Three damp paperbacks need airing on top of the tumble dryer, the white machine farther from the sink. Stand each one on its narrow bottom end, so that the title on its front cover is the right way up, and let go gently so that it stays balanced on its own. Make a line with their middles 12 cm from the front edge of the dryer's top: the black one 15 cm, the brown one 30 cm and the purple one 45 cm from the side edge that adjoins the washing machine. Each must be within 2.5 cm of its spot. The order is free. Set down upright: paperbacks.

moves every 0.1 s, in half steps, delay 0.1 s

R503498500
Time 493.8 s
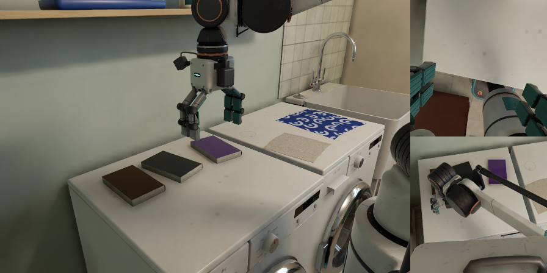C523 R503562408500600500573500569120e618466388

R503502500
R503516500e497518500
R503532500e500536500
R504538499e500544500
R504530499e502538499
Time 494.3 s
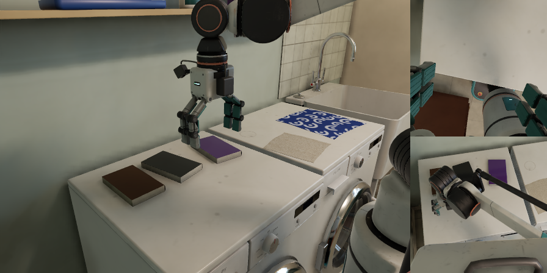C523 R503567408500600500573500569120e617470388

R503518500e500524500
R503504500
hold
hold
hold
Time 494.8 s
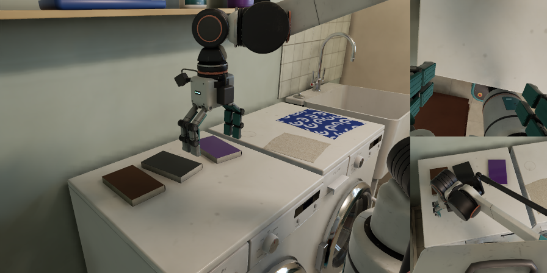C523 R503571408500600500573500569120e618475388

R503502513
R507508526498502501500
R512512542497502503500
R518514555497504505500
R525514569496504511500
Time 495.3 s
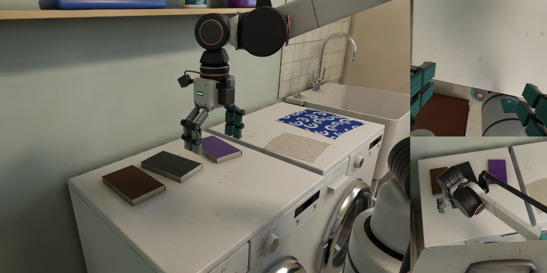C523 R504573415499600498574502568120e617475388

R532516578495506515500
R537518587494506518500
R537520589493506519500
R534522592493508516500
R530524593493508511500
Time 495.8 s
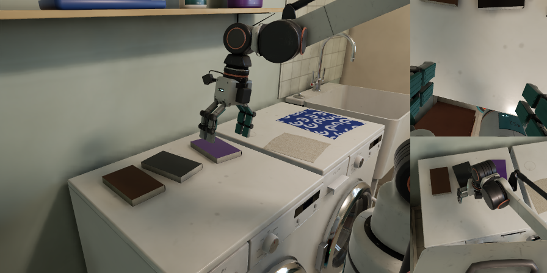C523 R513579438483598491576519563120e620475386

R523526594494506505500
R515530595494506500500
R507534591493504492500
R500536592495504488500
R493538590496502483500
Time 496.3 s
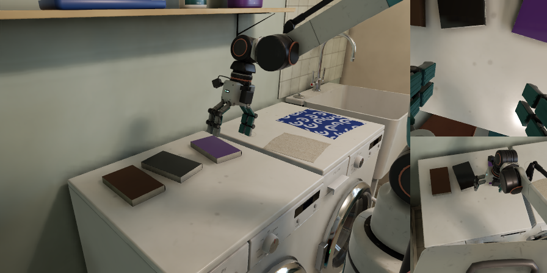C523 R517588463481597485579524557120e608476396

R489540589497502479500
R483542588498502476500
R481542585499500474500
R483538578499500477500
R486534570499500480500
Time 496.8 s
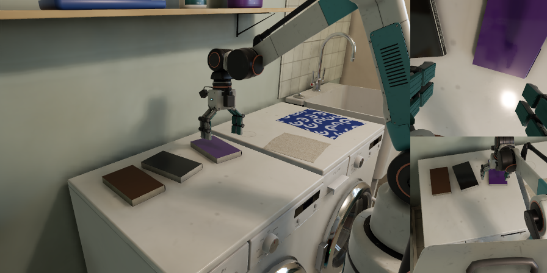C523 R513600488502598482583509556120e587484419

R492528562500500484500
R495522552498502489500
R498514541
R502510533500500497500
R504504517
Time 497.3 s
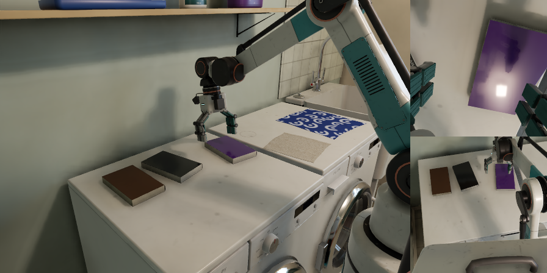C523 R510607503512597480584501555120e575495434

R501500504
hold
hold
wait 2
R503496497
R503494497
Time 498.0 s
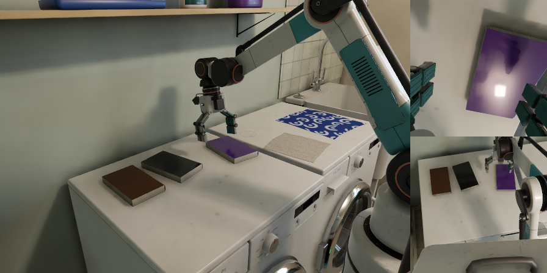C523 R511608504513597480584500555120e574497435

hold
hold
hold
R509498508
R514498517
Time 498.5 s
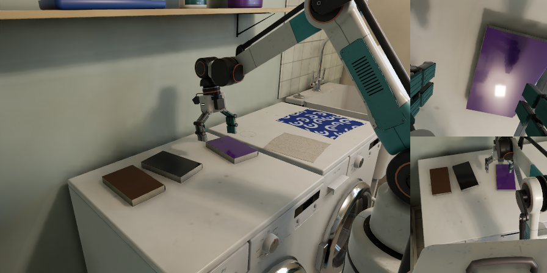C523 R511607504513597480584500555120e575496435

R520498523
R522500529
R524506534500502500500
R523512536
R515522532
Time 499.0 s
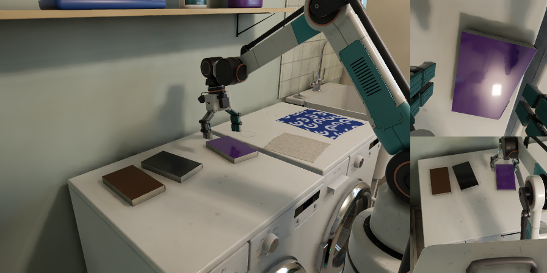C523 R516609512513597480584500554120e576498439

R507528526
R500532516
R498530507
R498524504
R498518501
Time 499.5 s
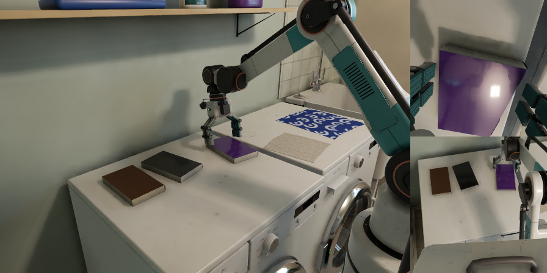C523 R517617517513597480584500554120e574503444

R500514500
R502510499
R502504499
hold
hold
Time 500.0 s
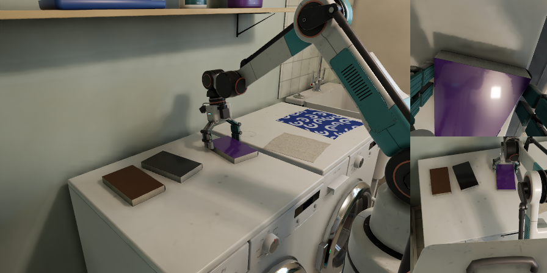C523 R517621518513597480584500554120e572505446

R502496499500500500480
hold
hold
hold
R502496499
R502486496500498500500
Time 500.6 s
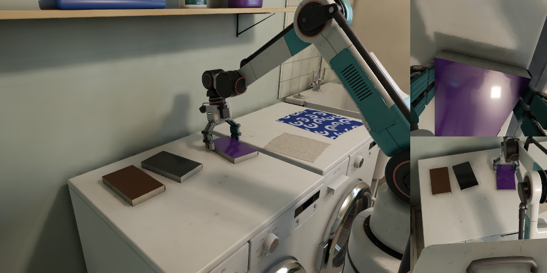C523 R516621518513597480584500554111e572505446

R501470492501498502500
R497454481501494507500
R494444468500490513500
R491438455503486519500
R487436445504484526500
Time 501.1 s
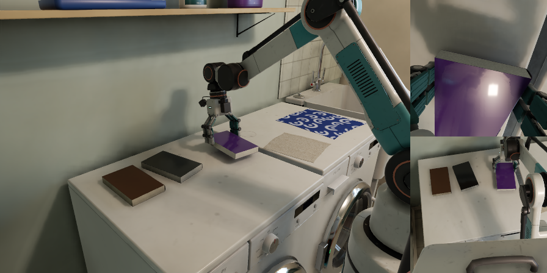C523 R516612514509598481581504558111e576499440

R485440442503482529500
R485448442502482530500
R484454445502482530500
R486456446500482531500
R486460446500482531500
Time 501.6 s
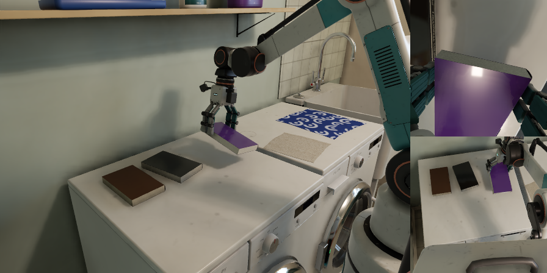C523 R511598499485598485567521571111e588486424

R484464448502484533500
R484468448502484533500
R485470449502484533500
R485472449502482533500
R485472449500482531500
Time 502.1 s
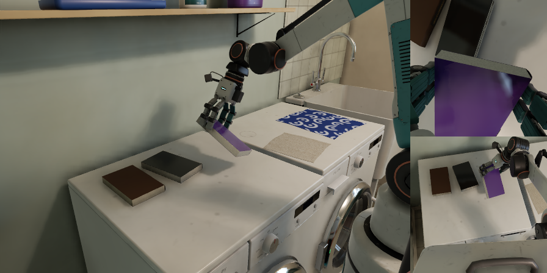C523 R506589484459590483545536581111e598479411

R485474449502484530500
R485476449503484531500
R486478446502484533500
R486480446502482533500
R486480446502482533500
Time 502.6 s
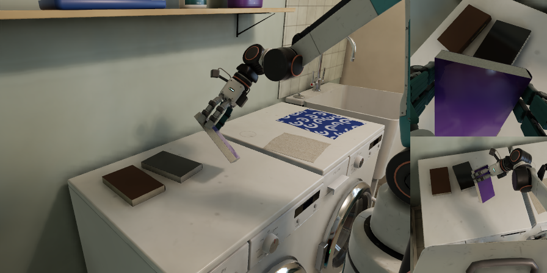C523 R501583470437574477519544588111e604477404

R487482445503482531500
R487484442503482531500
R488486439503482531500
R488488439505482530500
R488488437505482530500
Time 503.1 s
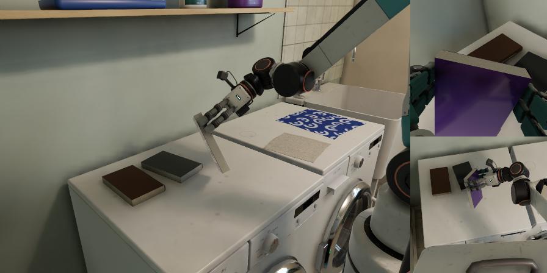C523 R497579454422554468491541591111e605477402

R488490434505482530500
R490492430508482530500
R492496423509482529500
R492500417511482528500
R493502411513482528500
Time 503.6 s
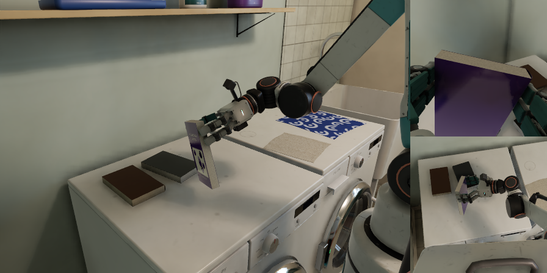C523 R493577435416533458466528590111e602477404

R496506409515482524500
R498510415516486518500
R500512423516488513500
R503512436514492507500
R505514451511496504500
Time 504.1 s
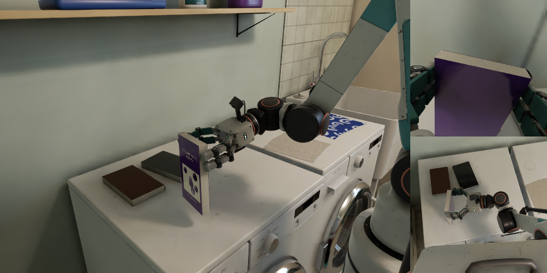C523 R491580412416523450450507586111e596478403

R507514468507498502500
R506512482506498500500
R503506492
hold
hold
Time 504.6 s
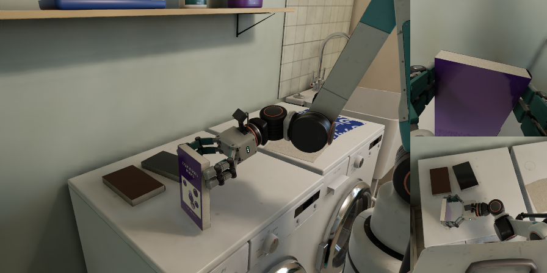C523 R491584404417525450448500586111e594478402

hold
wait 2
R503502500
R503506500
R503508500498500501500
R503506500
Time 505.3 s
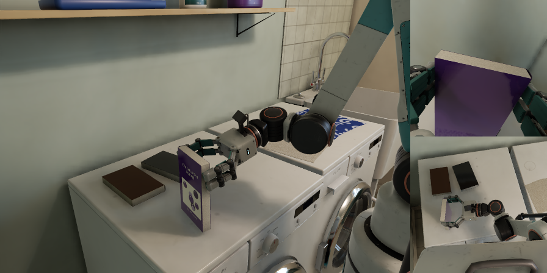C523 R491585404417525450448500586111e593479403

R503506500
R503508500
R503508500
R503506500
R503502500
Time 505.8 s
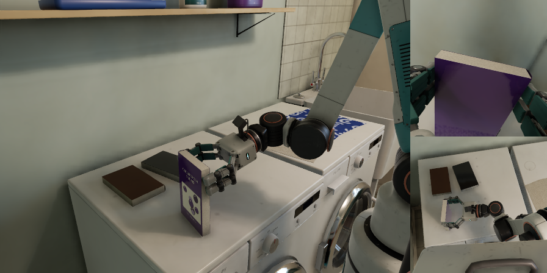C523 R491588404417524450448500586111e588481406

R503502500
R504502499
R503496500
hold
hold
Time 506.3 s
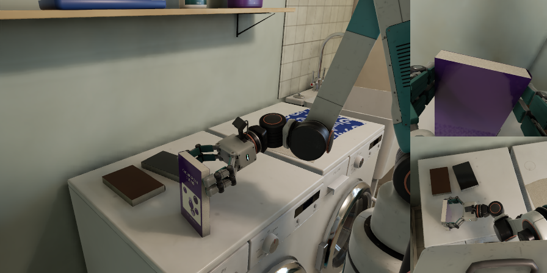C523 R491589404417524450448501586111e587481407

hold
hold
hold
R504498499501500502510
hold
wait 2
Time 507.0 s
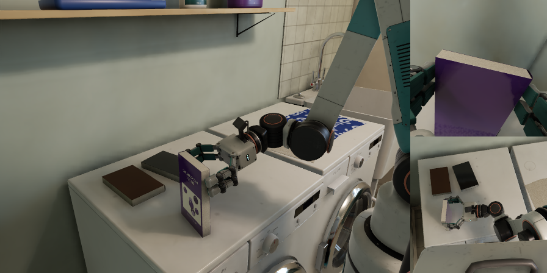C523 R492589404417524450448500586120e587481407

hold
hold
R512492505
R523486515
R535484528497500497500
R538486541496504493500
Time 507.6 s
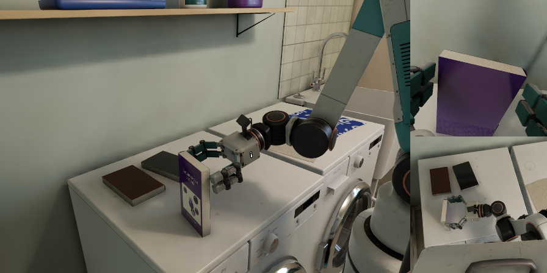C523 R495587406417524450448500586120e590480406

R530496559496508483500
R517506572493512474500
R508514577492516470500
R500516574492518470500
R495514568494518468500
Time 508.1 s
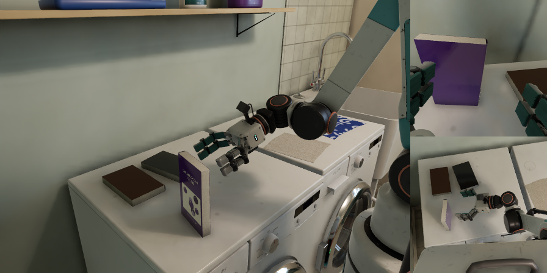C523 R500589424419538456459515590120e599478405

R490514562494518466500
R486514554495520467500
R481516548495520467500
R477514544495518467500
R473514539497518469500
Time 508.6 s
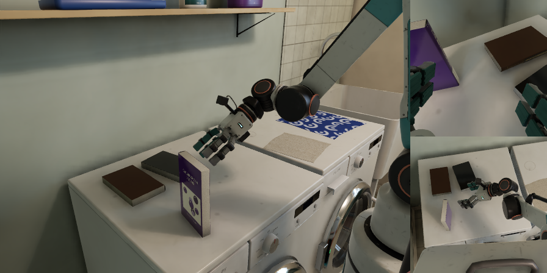C523 R496594439428560466482530593120e600477404

R473512533497520469500
R471512528498520467500
R466510524500518469500
R463510521498518470500
R462510517497518469500
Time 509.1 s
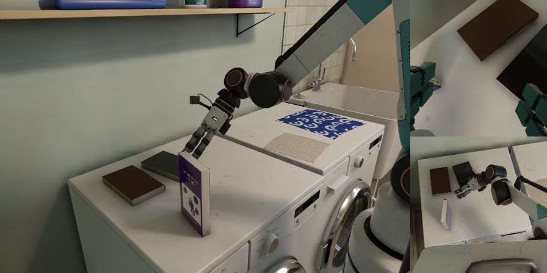C523 R487598448444579475508535593120e595479405

R459510511498518467500
R458510507500520469500
R456508504500520469500
R454506502498518470500
R452508499498518470500
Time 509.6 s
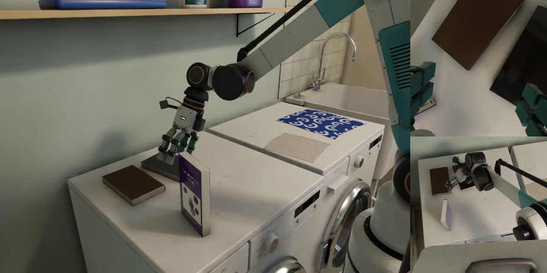C523 R474601450467593482536530589120e583483408

R451508495500520469500
R451506492500520469500
R450506488498518470500
R450506488498518470500
R451506486499518472500
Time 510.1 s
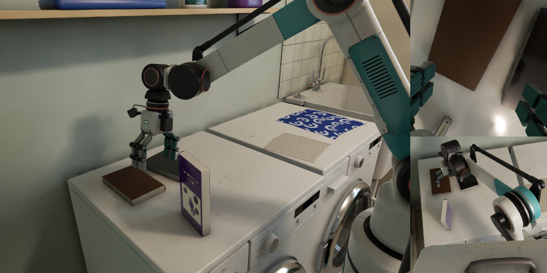C523 R460604448493599484559517579120e565492412

R454506484499516474500
R461506486499514480500
R468506488498512483500
R478506490498508486500
R484506493499506490500
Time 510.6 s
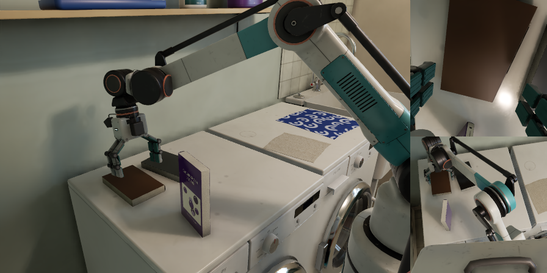C523 R448607445513598483571503570120e548505414

R492502497
hold
R504496499500500500500
hold
R501498502
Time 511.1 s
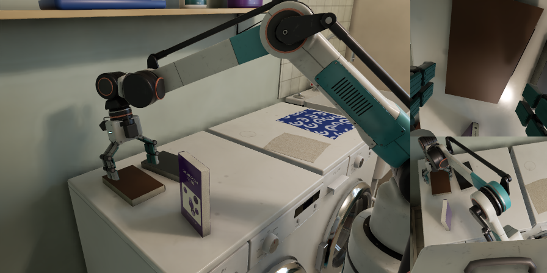C523 R447608444516597482573500569120e544509415

R495500507
R490502513
R487506519
R483508523
R480512525
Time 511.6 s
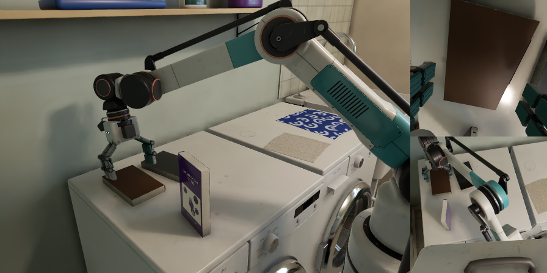C523 R444609447516597482573500569120e542512416

R478518527500500500500
R478520527
R480520523500500500500
R484520519
R489520515
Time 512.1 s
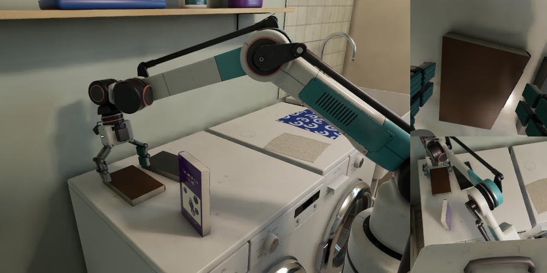C523 R437615454517597482573500569120e536522420

R493518511
R495514507
R498510504
R501508502
hold
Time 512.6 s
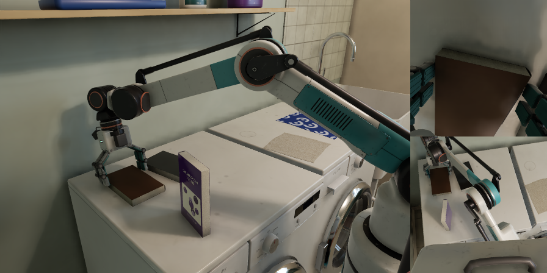C523 R435620456517597482573500569120e533527422

hold
hold
hold
R503496500500500500480
hold
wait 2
